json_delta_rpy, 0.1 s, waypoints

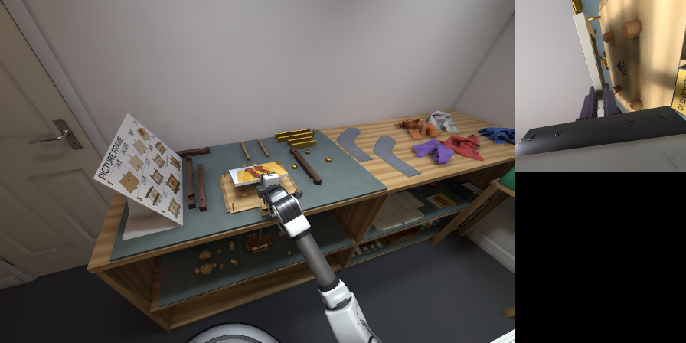R 763 -203 947, 95 0 -32, -32 0 -95, 11. Base. Camera 252 -25 1432, 74 -23 -64, -30 -96 0

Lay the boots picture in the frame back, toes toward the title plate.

{"arm": {"position": {"x": -1.5, "y": 0.1, "z": -3.1}, "rotation": {"roll": -0.3, "pitch": 0.1, "yaw": 0.4}, "grip": 0.00}, "base": {"forward": -0.2, "left": 0.4, "turn_left": 0.0}}
